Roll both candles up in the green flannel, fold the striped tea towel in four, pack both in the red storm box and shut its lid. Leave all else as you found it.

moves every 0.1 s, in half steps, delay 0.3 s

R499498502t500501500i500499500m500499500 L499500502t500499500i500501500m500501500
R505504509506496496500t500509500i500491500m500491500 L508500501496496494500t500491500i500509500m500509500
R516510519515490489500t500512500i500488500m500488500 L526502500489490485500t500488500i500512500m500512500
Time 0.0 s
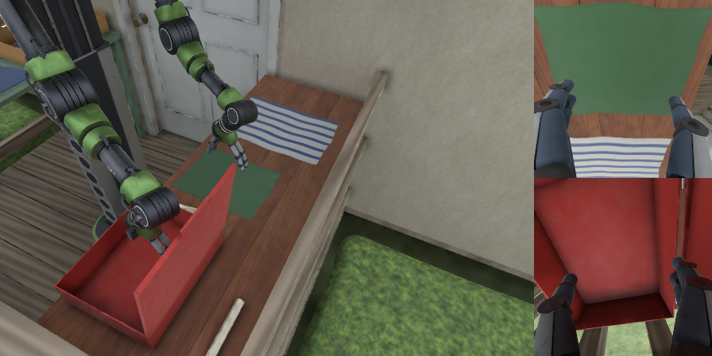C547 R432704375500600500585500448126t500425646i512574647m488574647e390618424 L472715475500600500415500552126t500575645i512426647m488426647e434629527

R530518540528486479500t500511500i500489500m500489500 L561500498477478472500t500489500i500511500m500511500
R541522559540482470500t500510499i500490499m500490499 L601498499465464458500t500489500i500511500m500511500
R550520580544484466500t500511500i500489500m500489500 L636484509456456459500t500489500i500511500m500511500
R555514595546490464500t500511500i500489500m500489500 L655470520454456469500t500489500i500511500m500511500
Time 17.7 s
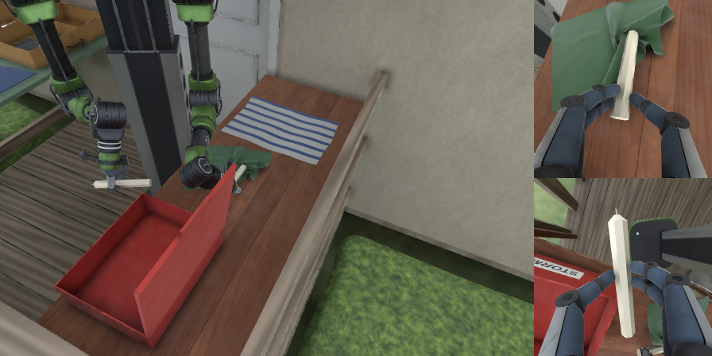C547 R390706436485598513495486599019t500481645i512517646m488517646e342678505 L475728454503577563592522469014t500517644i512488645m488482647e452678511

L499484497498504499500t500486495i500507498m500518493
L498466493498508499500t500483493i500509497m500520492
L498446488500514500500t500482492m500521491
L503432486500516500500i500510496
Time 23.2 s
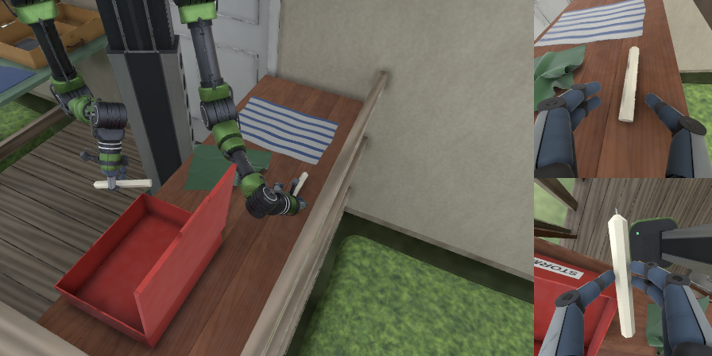C547 R391706436485598513495486599019t500481645i512517646m488517646e342678505 L528726448514559580590526465073t500545646i512456647m488456647e466672485

L447474552465480523500
L445478553465480523500
L445480553465478523500
L443486553465478523500
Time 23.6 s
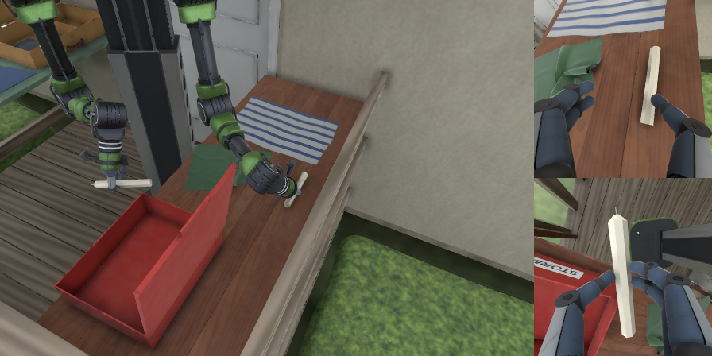C547 R391706436485598512495487599019t500482645i512517646m488517646e342678505 L521721454501572570591529469079t500548646i512453647m488452647e463675494

L441492552465478523500
L440498554465478523500
L438504555465480523500
L437510557465480523500
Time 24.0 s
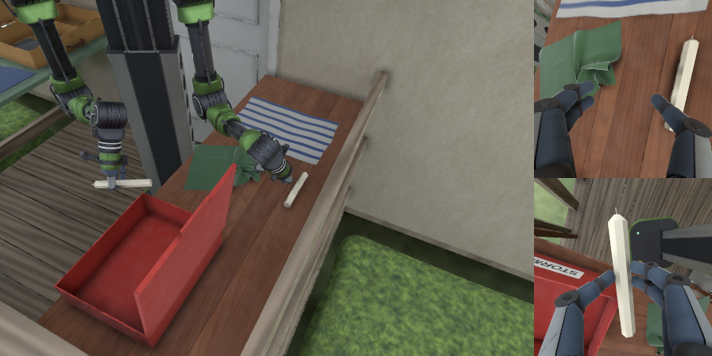C547 R391706436485598512495487599019t500482644i512517646m488518646e342678505 L510718462482584551590535474079t500548646i512452647m488452647e456678509

L434514558463480522500
L435516556465478523500
L440516549469480520500
L450514540474484518500
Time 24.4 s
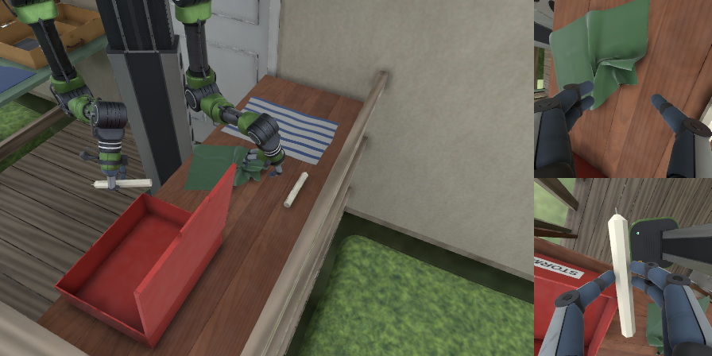C547 R391706436485598512495487599019t500482644i512517646m488518646e342678505 L500720471466589531588541476079t500548646i512452647m488452647e446678521

L466510527483490510500
hold
hold
hold
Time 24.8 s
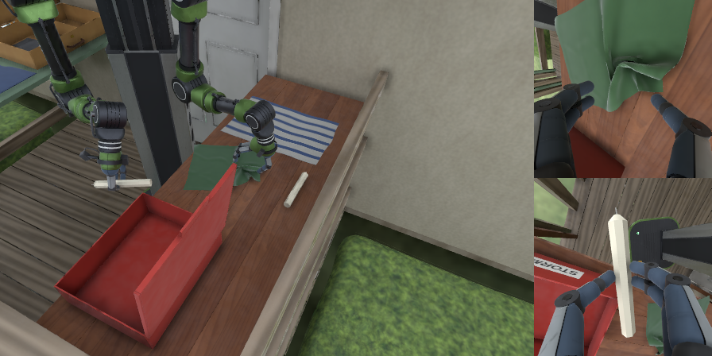C547 R391706436485598512495487599019t500482644i512517646m488518646e342678505 L491722477456589513586546477079t500548646i512452647m488452647e435675529

hold
L499518502
L497534503
L496548505
L496550505
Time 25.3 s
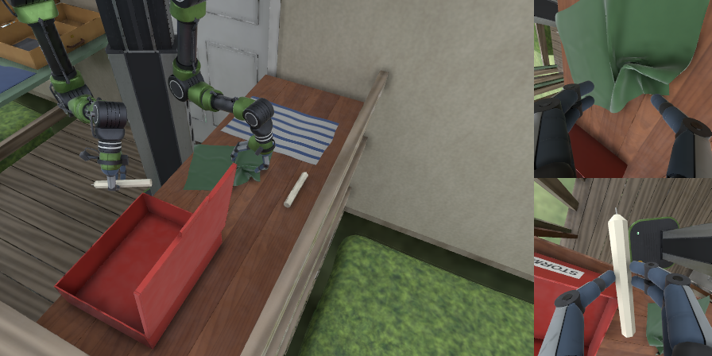C547 R391706436485598512495487599019t500482644i512517646m488518646e342678505 L490723478455588512586547477079t500548646i512452647m488452647e434675529

L499542504
L499530502
L500518500500502500500
L502508494
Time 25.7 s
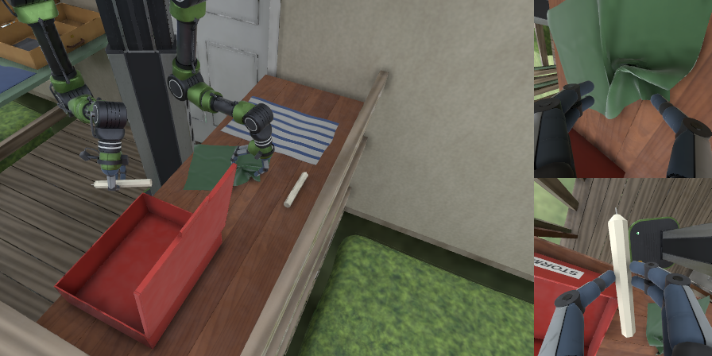C547 R391706436485598512495487599019t500482644i512517646m488518646e342678505 L490729478455588512585547477079t500548646i512452647m488452647e433675530

L509504482
L516502470500504500500t500502500
L522502459
L525502454499506502500t500504499
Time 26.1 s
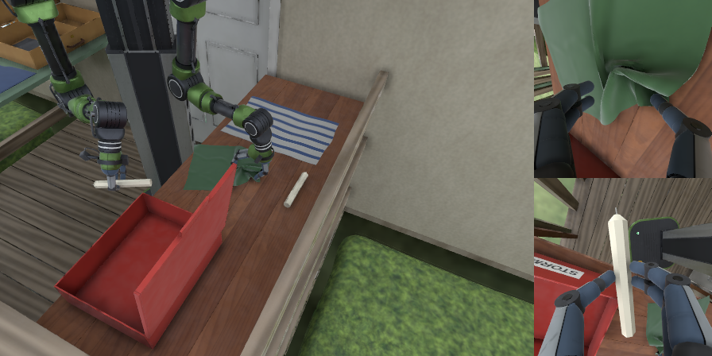C547 R391706436485598512495487599019t500482644i512517646m488518646e342678505 L490733478455588512585547477078t500548646i512452647m488452647e433675530

L526502450499506502500
L525502448499506502500
L524502445500506500500t500505500
L520500443500506500500
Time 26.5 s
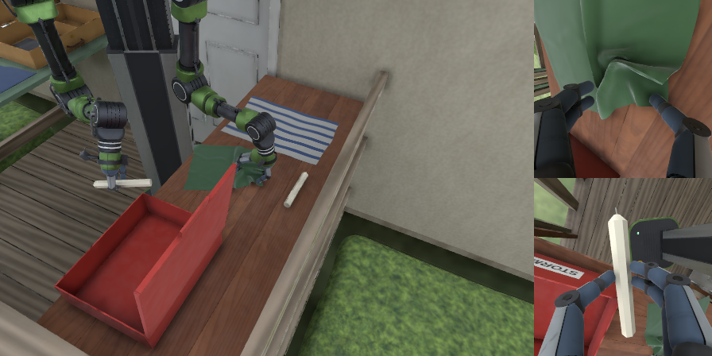C547 R391706436485598512495487599019t500482644i512517646m488518646e342678505 L493733473455589513585546475077t500547646i512452647m488452647e438676527

L515500441
L508502441499506502500t500505500
L500502440
L493502437499506502500
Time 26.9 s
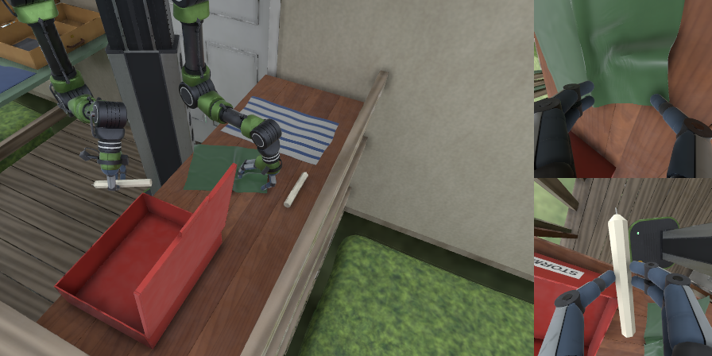C547 R391706436485598512495487599019t500482644i512517646m488518646e342678505 L497733463456589515584546472079t500548645i512452647m488452647e447678520

L486502437
L482502437500506500500
L482502437
L479502438501506503500
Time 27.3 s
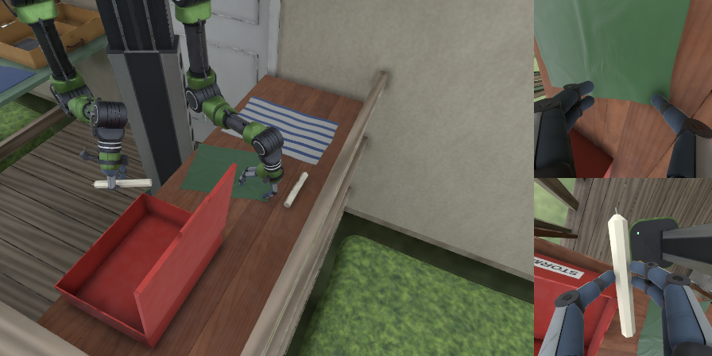C547 R391706436485598512495487599019t500482644i512517646m488518646e342678505 L498733455456589515583546470080t500549645i512452647m488452647e451678516

L479502438t500504501
L479502438499506502500
L483502446
L485496457499504502500t500503500
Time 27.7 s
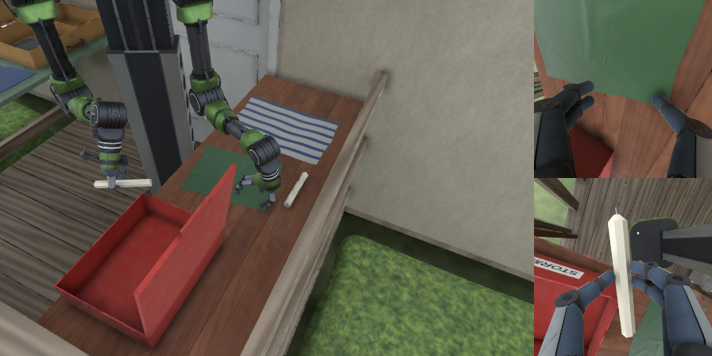C547 R391706436485598512495487599019t500482644i512517646m488518646e342678505 L495733445457589517583546468080t500550645i512452647m488452647e454678511

L489476472
L495454490
L513436516t500499500
Rt500511496m500490496 L531432542t500498500
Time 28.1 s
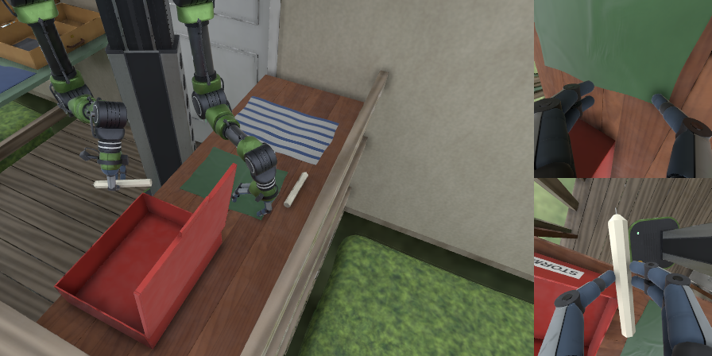C547 R391706436485598512495487599019t500482644i512517646m488518646e342678505 L493732436457589518582546466081t500550646i512452647m488452647e457678506

L550442569t500497500
L561454584
L559468584
L549478571
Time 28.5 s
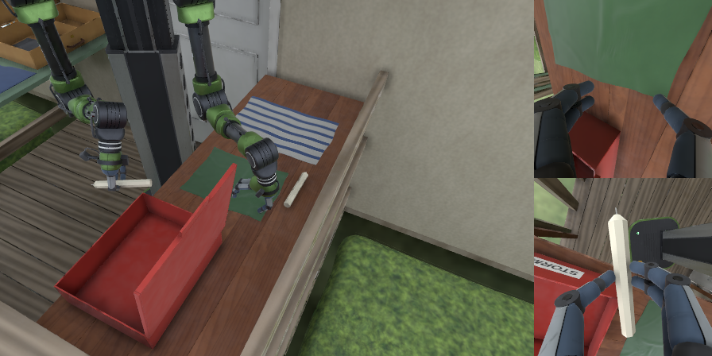C547 R391706436485598512495487599019t500482645i512517646m488517646e342678505 L494724437457588518581547465082t500551646i512452647m488452647e458677505

R499500502 L529486546
L515492523
hold
hold
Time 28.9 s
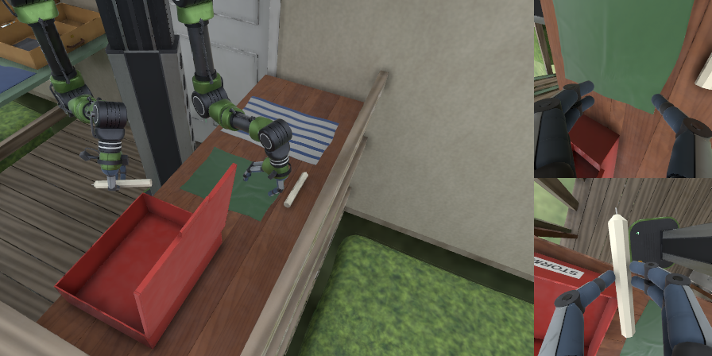C547 R391706436485598512495487599019t500482645i512517646m488517646e342678505 L503718449456588518581547465080t500549646i512452647m488452647e457678509

hold
L515504506499500491500t500497500i500504500m500504500
L531508510500500485500t500489500i500512500m500512500
L548512515499498476500t500489500
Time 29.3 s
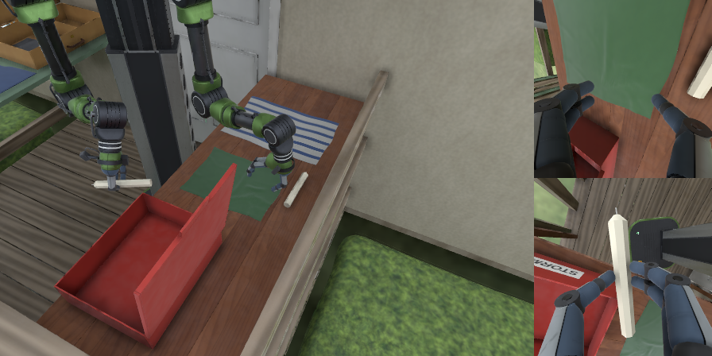C547 R391706436485598512495487599019t500482645i512517646m488517646e342678505 L505717452457588518581547465080t500549646i512452647m488452647e457678509

L559516519497498471500t500489500i500512500m500512500
L565518519496498466500t500488500i500511500m500512500
L567518520497498464500t500497500i500502500m500502500
L569518521497500464500t500492498i500506499m500506499
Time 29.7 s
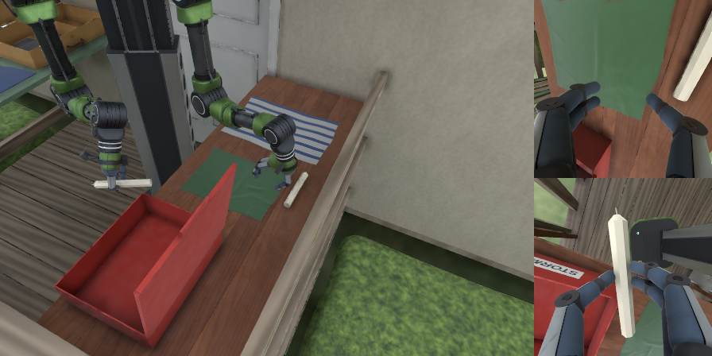C547 R391706436485598512495487599019t500482645i512517646m488517646e342678505 L511718454464592518585540466061t500540646i512462647m488462647e457678510

L568518523497500464500t500498500i500501500m500501500
L567520522497500464500t500492498i500506499m500506499
L564524519498498467500t500499500i500502500m500502500
L554538515498498471500t500495499i500504499m500504499
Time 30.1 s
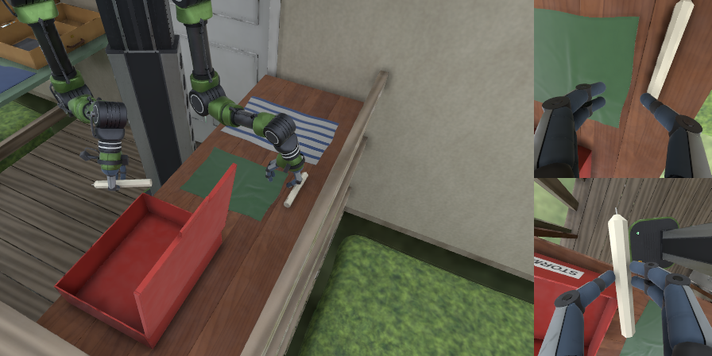C547 R391706436485598512495487599019t500482645i512517646m488517646e342678505 L523722457484598515592520466044t500531645i512470646m488470646e454678513

L541552510499498480500t500501501i500500501m500500501
L526558506
L514558501498500493500
L506548500
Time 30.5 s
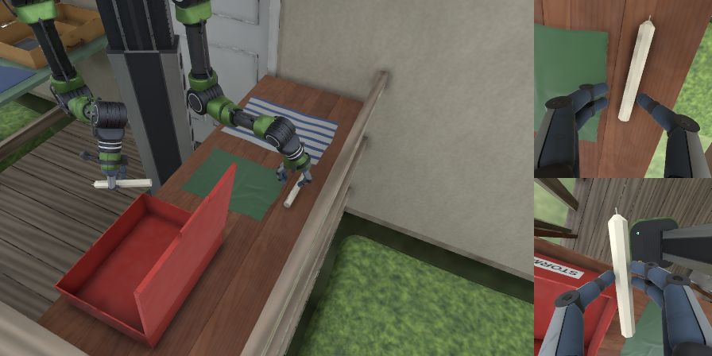C547 R391706436485598512495487599019t500482645i512517646m488517646e342678505 L532726459499599514594506467037t500527645i512473646m488473646e452678514

L502538501
L499524502
L499512502500500500500
hold
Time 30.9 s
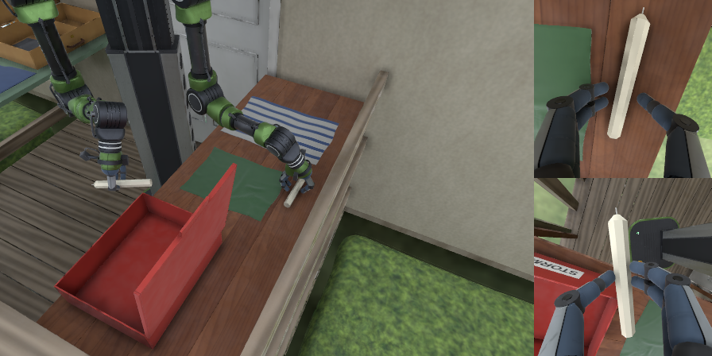C547 R391706436485598512495487599019t500482645i512517646m488517646e342678505 L535736460502599514594502467040t500529646i512472647m488472647e452678514

Lt500496500i500505500m500505500
L500500500t500497499i500503499m500503499
Lt500492498i500507498m500507498
Lt500499500i500502500m500502500
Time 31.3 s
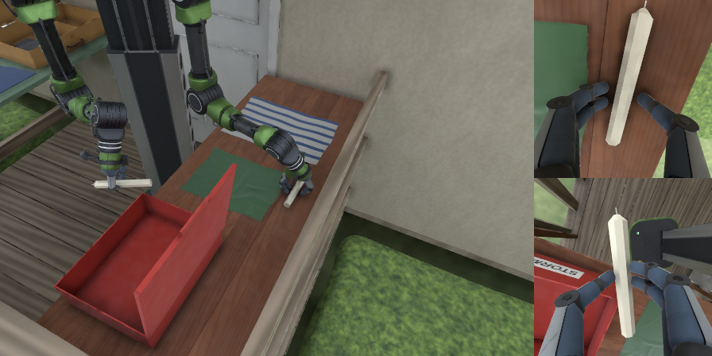C547 R391706436485598512495487599019t500482645i512517646m488517646e342678505 L535738460502599514594502467039t500528646i512472647m488472647e452678514

Lt500494499i500505499m500505499
Lt500501501i500500501m500500501
Lt500497500i500502500m500502500
L499500502t500493498i500506499m500506499
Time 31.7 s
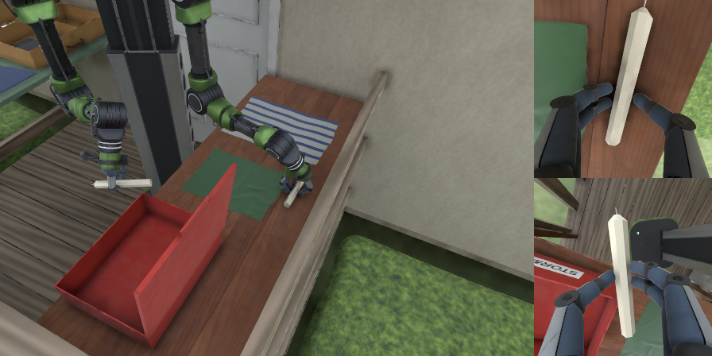C547 R391706436485598512495487599019t500482645i512517646m488517646e342678505 L535738460502599514594502467027t500522644i512478646m488478646e452678514

L499502502t500487496i500511497m500511497
Lt500487496i500511497m500511497
Lt500488496i500509497m500512496
hold
Li500509497
L497502501
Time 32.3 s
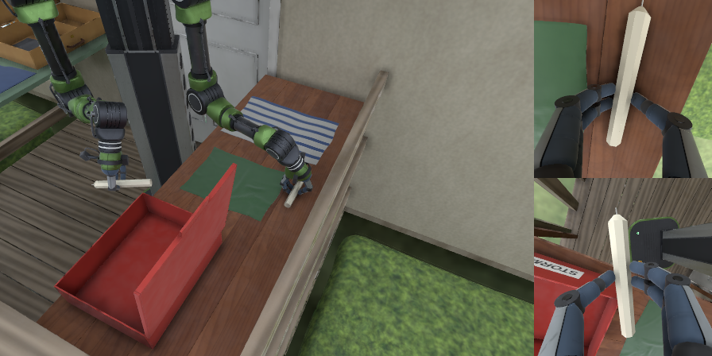C547 R391706436485598512495487599019t500482645i512517646m488517646e342678505 L535738460503599514594502467019t500518644i512483645m488481646e452678514

hold
L497498501
L495484502
L490466505
L480438507
L464422509
L436424509500498500500
L408438511
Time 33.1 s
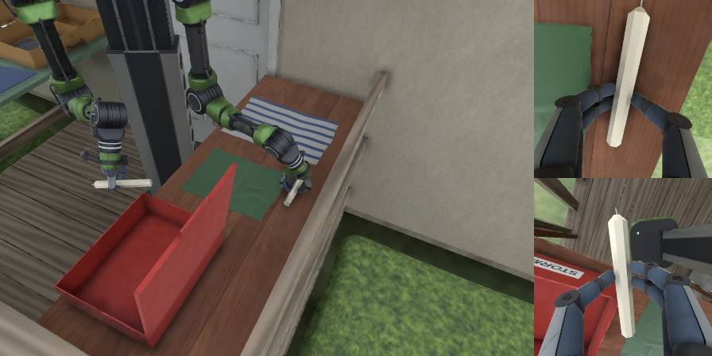C547 R391706436485598512495487599019t500482645i512517646m488517646e342678505 L534735460502599514594502467019t500518644i512483646m488481646e452678515

L386460511500496500500
L372480510500496500500
L365492509500496500500
L367500510501496503500
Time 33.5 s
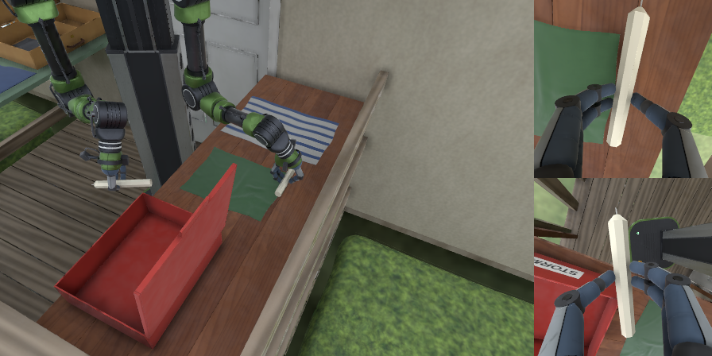C547 R391706436485598512495487599019t500482645i512517646m488517646e342678505 L521723461503599514595502467019t500518644i512483646m488481646e445678522

L379512512501496503500
L402520513
L438518510500498500500
hold
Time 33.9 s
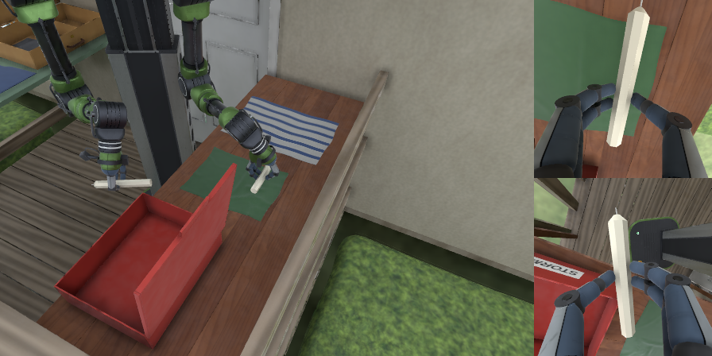C547 R391706436485598512495487599019t500482645i512517646m488517646e342678505 L502722462503599514595502469019t500518644i512483646m488481646e441676532

hold
hold
hold
hold
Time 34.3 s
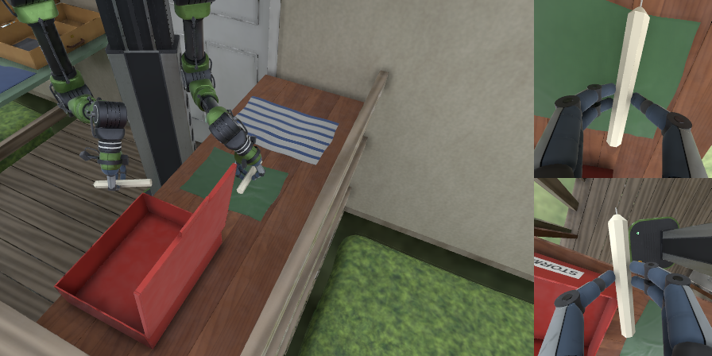C547 R391706436485598512495487599019t500482645i512517646m488517646e342678505 L493725464502599514595502470019t500518644i512483646m488481646e441674540

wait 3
B500500502
B500499509
B501498520
B501497531
B502496541
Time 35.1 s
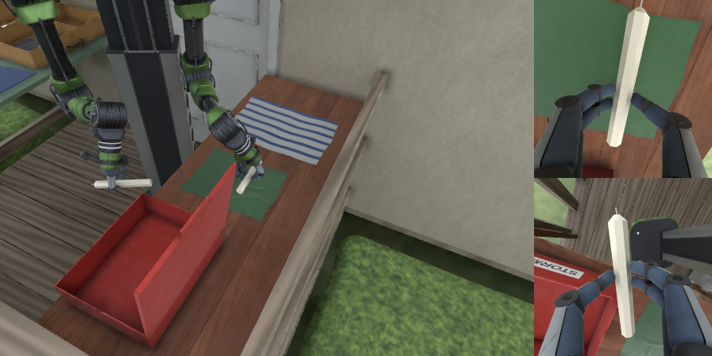C547 R391706436485598512495487599019t500482645i512517646m488517646e342678505 L492725464502599514596502471019t500518644i512483646m488481646e441674540

B502495549
B502494557
B502494564
B503494570
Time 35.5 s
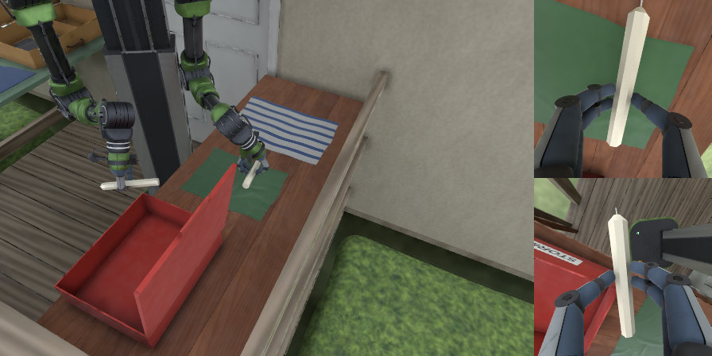C547 R398706435484598511486487598019t500482645i512517646m488517646e343678500 L497725472501599514598502479019t500518644i512483646m488481646e439674544

B503493574
B503493576
B504493578
B504492578
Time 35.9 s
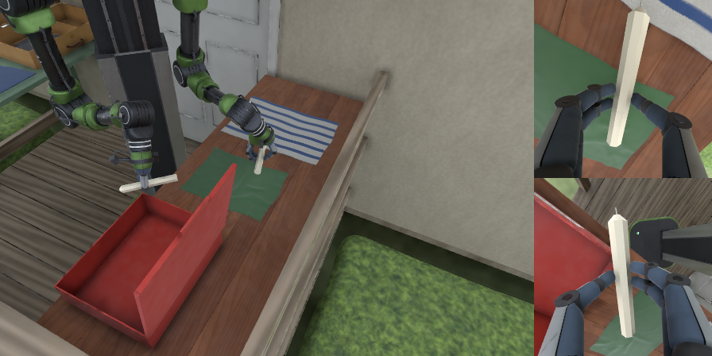C547 R416706437482598507465487593019t500482645i512517646m488517646e349678486 L504725494498599514600502501019t500518644i512483646m488481646e431674552

B503492577
B503493574
B503494569
B502494563
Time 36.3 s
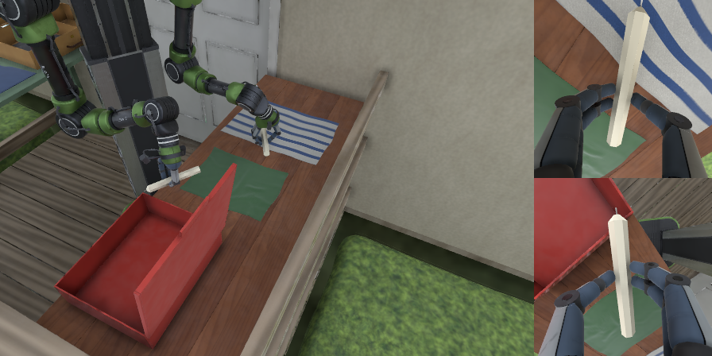C547 R435706442481598503444487582019t500482645i512517646m488517646e358678475 L507725519494599513597502525019t500518644i512483646m488481646e421674558

B502495557
B502495549
B502496540
B501497530
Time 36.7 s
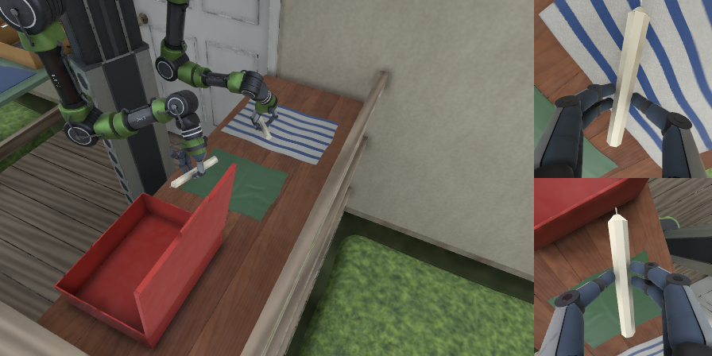C547 R449706451481598499428487568019t500482645i512517646m488517646e367678467 L504725541492599512590502544019t500518644i512483646m488481646e413674562

B501498520
B500499510
hold
hold
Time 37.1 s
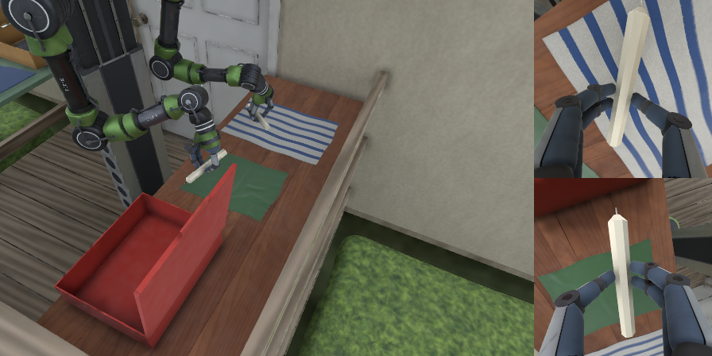C547 R456706456481598496421487560019t500482645i512517646m488517646e372678464 L500725552490599511584502554019t500518644i512483646m488481646e408674562

hold
hold
R512508503500498500500 L499500487499510502500
R525520508500496500500 L500500472499522502500
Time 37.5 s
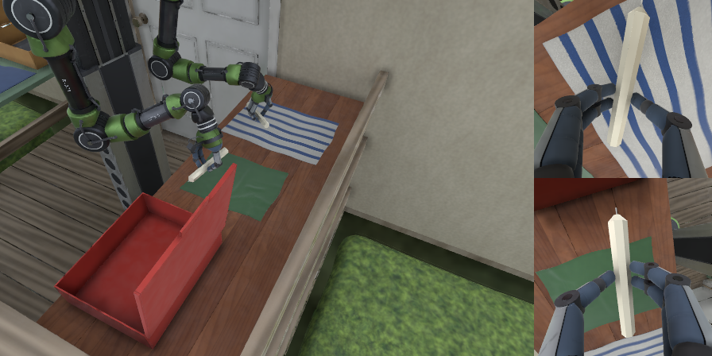C547 R457706457481598496420487559019t500482645i512517646m488517646e372678464 L500725553490599511583502555019t500518644i512483646m488481646e408674563

R551538512498490499500 L500500444499540504500
R574554514498486499500 L503500422498554506500
R590564516498484499500 L501500406499566508500
R596570518500484500500 L497500398499570508500
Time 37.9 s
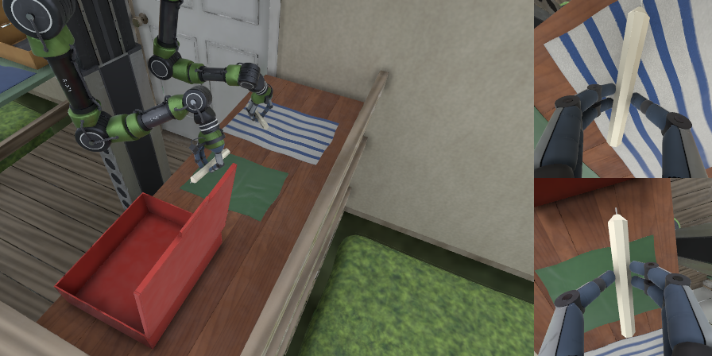C547 R459708458481598496419487558019t500482645i512517646m488517646e374678464 L500725551490599511587503549019t500518644i512483646m488481646e408674563

R593568521501484498500 L493498403498566506500
R584564520501484498500 L488498409499560504500
R574556519501484498500 L484496410499562504500
R562548518503486499500t500510497i500489496m500490496 L481496407499562504500
